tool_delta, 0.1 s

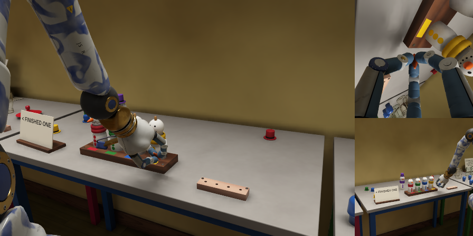R -72 324 670, 35 76 55, 39 -65 65, 5, tips 0 -9 146, 10 5 146, -10 6 146. Base. Camera 392, -1 31 95, 100 4 0

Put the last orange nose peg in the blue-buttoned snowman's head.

R533500485473499501495t500511494i485492491m515492491 B500500500
